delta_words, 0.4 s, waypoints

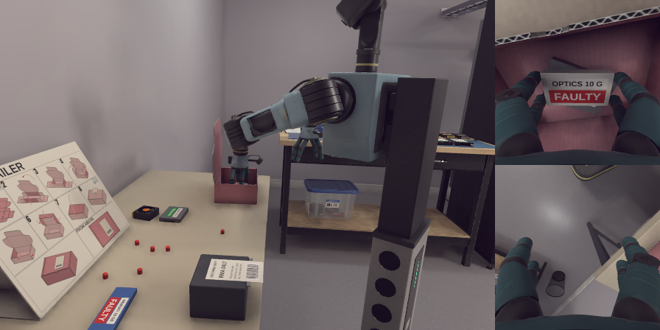R 272 332 1430, 0 100 0, -87 0 -49, 112, tips 19 -67 131, 19 66 131, -19 66 131, -19 -66 131. L -20 432 1299, -1 100 0, -20 0 -98, 94, tips 19 55 132, 19 -55 133, -19 -53 133, -19 55 133. Base. Camera 464, 1 25 97, 100 -3 0

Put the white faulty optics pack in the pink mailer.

R right 0 close 1i500500500m500500500r500500500 L up 32 near 2 ccw 1 open 5t500502499i500495498m500493498r500504498 B500500500
